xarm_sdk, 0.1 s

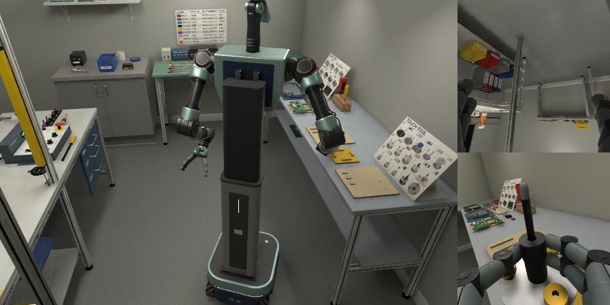R 374 -428 1019, 98 -18 -12, -19 -98 -8, 21, tips 0 -20 145, 12 18 146, -12 18 146. L -28 298 882, -76 10 -65, -14 -99 0, 126, tips 0 75 145, 12 -74 147, -12 -74 147. Base. Camera -1413 -319 1964, 81 24 -54, 28 -96 -1
right.set_servo_cartesian([374.0, -427.9, 1019.4, -146.6, -82.0, -44.2])
right.set_gripper_position(139)
right.move_thumb(0.0, -19.5, 145.0)
right.move_index(11.5, 18.2, 146.1)
right.move_middle(-11.5, 18.1, 146.1)
left.set_servo_cartesian([-27.7, 297.8, 881.7, 179.8, 49.8, -8.1])
left.set_gripper_position(850)
left.move_thumb(0.0, 75.1, 145.5)
left.move_index(11.5, -74.1, 146.5)
left.move_middle(-11.5, -74.1, 146.5)
base.move(0.0, 0.0, 0.0)

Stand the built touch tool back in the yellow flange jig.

right.set_servo_cartesian([377.5, -476.9, 1004.8, -152.1, -80.6, -53.3])
right.set_gripper_position(39)
right.move_thumb(0.0, 11.9, 128.9)
right.move_index(11.5, -8.2, 133.8)
right.move_middle(-11.5, -7.4, 135.4)
left.set_servo_cartesian([-27.7, 298.1, 881.6, 179.8, 49.8, -8.2])
